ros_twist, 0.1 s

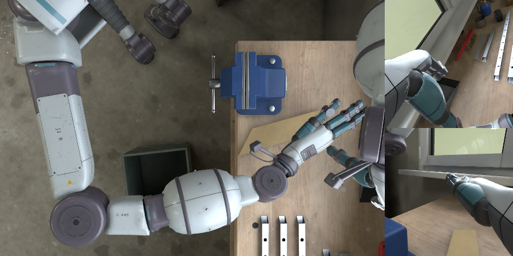R 730 85 925, -28 63 -73, 47 75 47, 35, tips 73 128 92, 38 177 119, 6 190 126. L 845 2 1126, 0 0 -100, -100 0 0, 119, tips 22 14 152, 30 -130 154, 6 -130 154. Camera 510 -157 1778, 2 -3 -100, 71 71 0

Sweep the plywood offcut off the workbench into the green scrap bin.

right_twist: {linear: {x: -0.027, y: 0.096, z: -0.080}, angular: {x: 0.00, y: 0.00, z: 0.00}}
right_gripper: {position: 0.036}
right_thumb: {thumb_x: 0.000, thumb_y: 0.000, thumb_z: 0.000}
right_index: {index_x: 0.000, index_y: 0.000, index_z: 0.000}
right_middle: {middle_x: 0.000, middle_y: 0.000, middle_z: 0.000}
left_twist: {linear: {x: 0.000, y: 0.000, z: 0.000}, angular: {x: 0.00, y: 0.00, z: 0.00}}
left_gripper: {position: 0.119}
left_thumb: {thumb_x: 0.000, thumb_y: 0.000, thumb_z: 0.000}
left_index: {index_x: 0.000, index_y: 0.000, index_z: 0.000}
left_middle: {middle_x: 0.000, middle_y: 0.000, middle_z: 0.000}
